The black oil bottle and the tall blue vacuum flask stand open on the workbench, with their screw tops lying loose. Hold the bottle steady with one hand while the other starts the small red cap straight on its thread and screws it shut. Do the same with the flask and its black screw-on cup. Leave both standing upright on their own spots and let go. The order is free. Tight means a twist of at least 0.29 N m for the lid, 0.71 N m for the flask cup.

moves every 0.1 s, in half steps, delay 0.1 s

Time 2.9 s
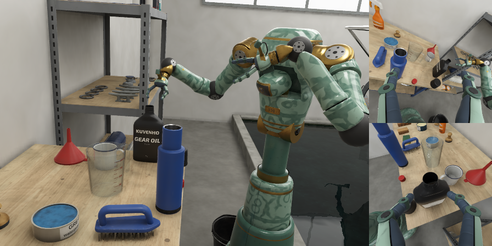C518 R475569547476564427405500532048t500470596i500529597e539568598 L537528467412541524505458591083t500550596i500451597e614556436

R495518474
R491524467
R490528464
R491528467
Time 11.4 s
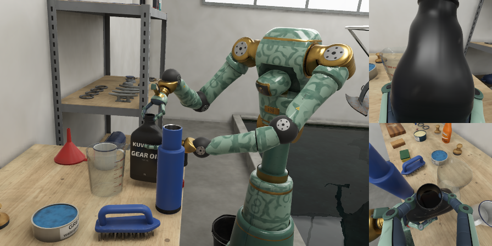C518 R477572487466564431410500544026t500480596i500517597e521574564 L477593486402505520520500598051t500531597i500470598e579570471

hold
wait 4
L506496502
hold
hold
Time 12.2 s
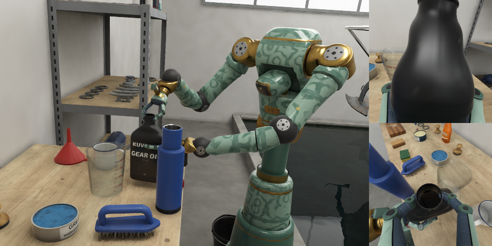C518 R477572487466564431410500544026t500480596i500517597e521574564 L478593486402505520520500598051t500531597i500469598e580570471

hold
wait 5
R504498501
R504502501
hold
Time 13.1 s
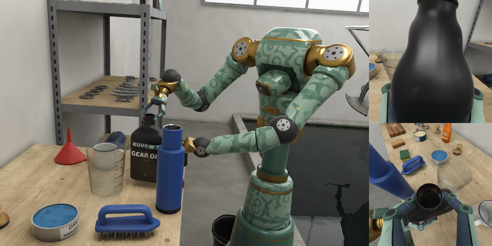C518 R476572487466564431410500544026t500480596i500517597e522574564 L478593486402506520520500598051t500531597i500469598e580570471

hold
hold
R504500500t500519493i500473486 L504494500
Rt500499500i500499500
Rt500498500i500502500
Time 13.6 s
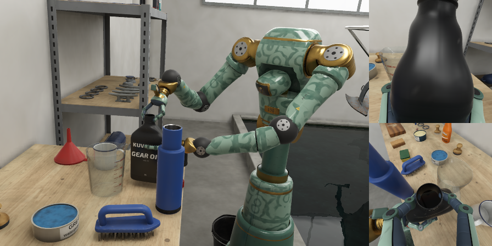C518 R477573487466564431410500544027t500480596i500518597e522574564 L478593486402506520520500598051t500531597i500469598e580570471

Rt500496500i500503500
Rt500491500i500511500
Rt500490500i500512499
Rt500495501i500508500
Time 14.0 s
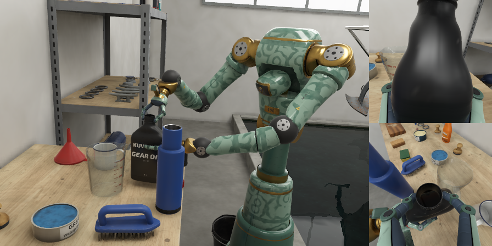C518 R477573487466564431410500544041t500473596i500524597e522574564 L478593486402505520520500598050t500530597i500470598e580570471

hold
R505494504t500502500
R510488512t500501500
R519484524
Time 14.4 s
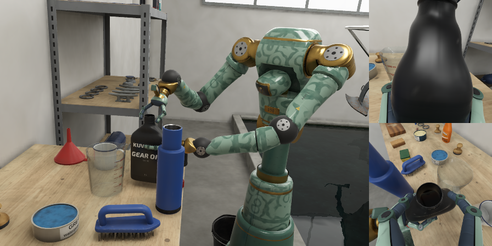C518 R477572488466564431410500544049t500470596i500530597e522574565 L478593486402505520520500598050t500530597i500470598e580570471

R530486535500498500500e511504528
R542504537500494500500t500498500i500502500e525510537
R555530535500490500500e540514547
R562552534500488500500t500498500e553516552
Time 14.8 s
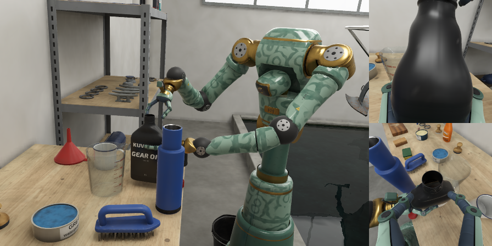C518 R483572495468564430409500542050t500469597i500530597e527576574 L478593486402505520520500598050t500530597i500470598e580570471

R565566531500488500500
R566574524500488500500
R560578518499486502500
R548584509499486502500
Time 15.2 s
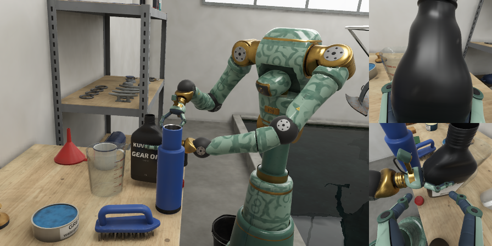C518 R497587501475564428406500533053t500468597i500531597e540578585 L478593486402505520520500598050t500530597i500470598e580570471

R537590497500486500500
R528590487502486501500
R521588484502488501500e509512482
R516574485500490500500e505512481
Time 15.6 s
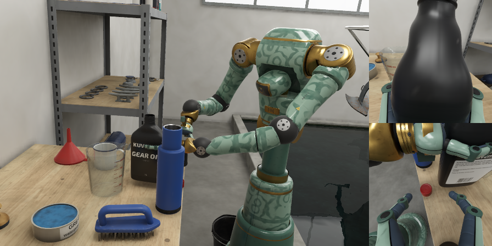C518 R504606500482564426403499523053t500468597i500531597e545580585 L478593486402505520520500598050t500530597i500470598e579570471

R513550488500492500500e500508483
R507528494
R503510497
hold
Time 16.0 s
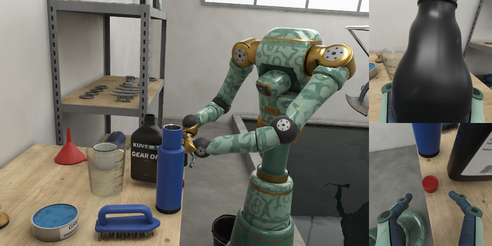C518 R505616498485564425402500519053t500468597i500531597e546581583 L478593486402505520520500598050t500530597i500470598e580570471

hold
hold
R503502497
R501508492
R500514483
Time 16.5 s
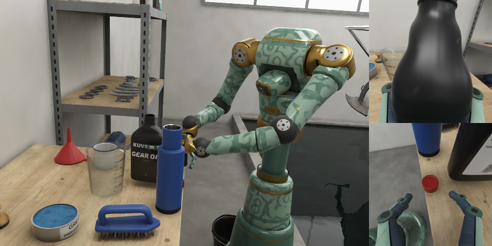C518 R505617497485564425402500519053t500468597i500531597e546581582 L478593486402505520520500598050t500530597i500470598e580570471

R498520476
R498526471
R496530471
R498528471
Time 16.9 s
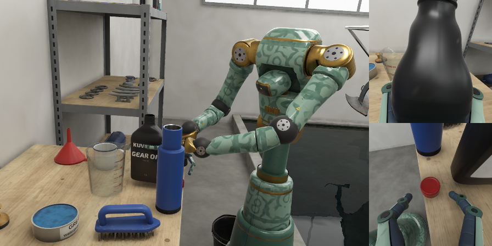C518 R504622492485564425402500519053t500468597i500531597e544583575 L478593486402505520520500598050t500530597i500470598e579570471

R499524474
R499518480
R500510489
R502504494
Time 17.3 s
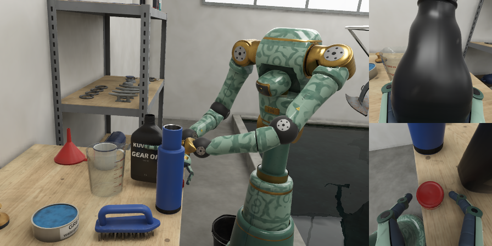C518 R503627487485564425402500519053t500468597i500531597e543584570 L478593486402505520520500598050t500530597i500470598e580570471

hold
hold
Rt500505500i500495500
hold
hold
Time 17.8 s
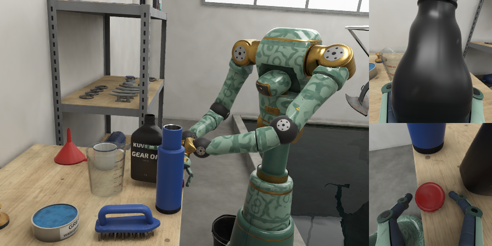C518 R503628486485564425402500519049t500470597i500530597e543584570 L478593486402505520520500598050t500530597i500470598e580570471

Rt500503500i500495500
Rt500504500i500495500
Rt500505500i500495500
Rt500505500i500495500
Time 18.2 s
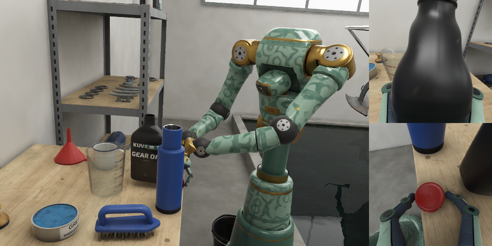C518 R503628486485564425402500519038t500475597i500524597e543584570 L478593486402505520520500598050t500530597i500470598e580570471

Rt500501500i500499500
Rt500504499i500492498
Rt500509498i500485496
R502496501
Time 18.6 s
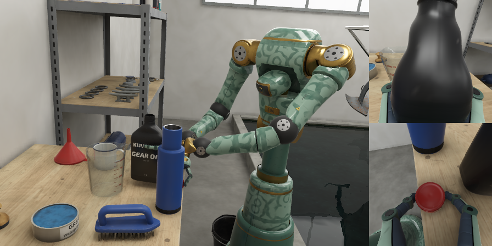C518 R503628486485564425402500519035t500477596i500522597e543584570 L478593486402505520520500598050t500530597i500470598e580570471

R504486501t500510498
R504472506
R506452517500498500500
R509436533
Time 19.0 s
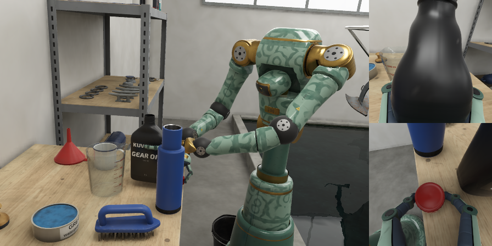C518 R503622488486564425402500519034t500477597i500522596e543584573 L478593486402505520520500598050t500530597i500470598e580570471

R513426552500498500500e504480557
R516420566500498500500e504472570
R514416571500496500500e497462576
R509418567
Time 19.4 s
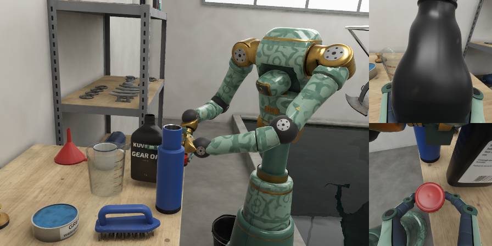C518 R505606501487565425401500517034t500477597i500522596e544578588 L478593486402505520520500598050t500530597i500470598e579570471

R493418547500496500500
R476418525
R452416503500496500500
R437416487
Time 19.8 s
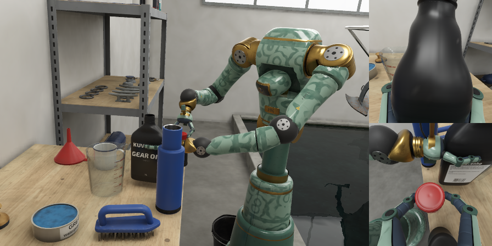C518 R500589507489565425401500514034t500477597i500522596e536569594 L478593486402505520520500598050t500530597i500470598e579570471

R430416481497496501500
R431418479
R435420480500498500500e433472456
R440426482500498500500e440474454
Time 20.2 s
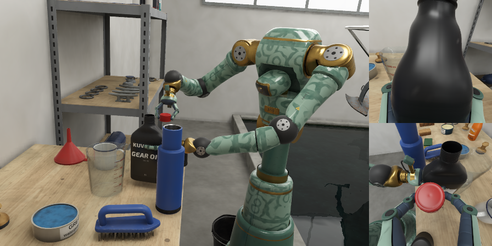C518 R485572503491564424401500512034t500477597i500522596e520563587 L478593486402505520520500598050t500530597i500470598e580570471

R456444486
R471462491500498500500
R489480496
hold
